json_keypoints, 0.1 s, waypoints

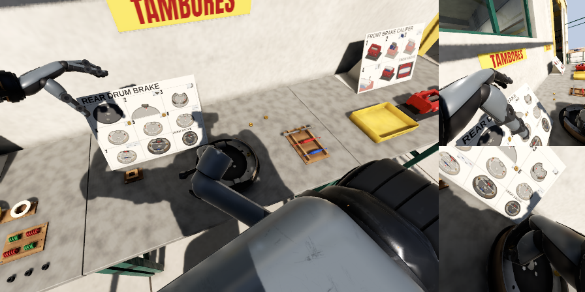R 437 -176 77, 0 0 -100, 95 -31 0, 15, tips 17 31 123, 25 63 124, 6 63 125, -13 40 66. L 639 36 369, -12 -62 -78, -60 67 -44, 96, tips 17 13 122, 29 -106 123, 6 -107 125, -18 -107 121. Camera 113 -38 683, 51 -31 -81, -52 -85 0
{"right": {"points": [438.0, -175.6, 196.9, 420.9, -170.5, 77.0, 454.0, -181.4, 76.8], "thumb": [16.9, 31.4, 123.5], "index": [24.9, 62.7, 124.4], "middle": [5.6, 62.8, 124.7], "ring": [-13.1, 40.0, 65.7]}, "left": {"points": [654.0, 110.3, 461.8, 604.3, 75.1, 343.2, 673.8, -2.7, 394.0], "thumb": [16.9, 12.7, 121.9], "index": [29.1, -106.0, 123.5], "middle": [5.6, -106.9, 124.6], "ring": [-18.0, -107.0, 121.0]}}

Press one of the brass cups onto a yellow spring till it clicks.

{"right": {"points": [438.1, -175.7, 222.6, 420.8, -170.5, 102.7, 454.4, -181.6, 102.6], "thumb": [17.0, 31.2, 123.5], "index": [24.9, 63.2, 124.4], "middle": [5.6, 62.6, 124.7], "ring": [-13.4, 40.2, 64.9]}, "left": {"points": [653.7, 109.6, 461.8, 604.7, 74.8, 342.8, 673.9, -3.2, 393.8], "thumb": [16.8, 12.6, 122.0], "index": [29.1, -105.9, 123.5]}}
